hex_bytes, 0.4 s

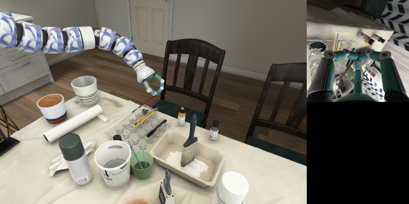R 18 504 762, 55 72 -42, 46 -68 -57, 1, tips 0 -10 132, 7 5 132, -6 5 133. Camera 1394, -1 59 81, 100 1 0

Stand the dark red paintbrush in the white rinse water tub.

6CEB56743701858B3EFFF800800800800800800800800800
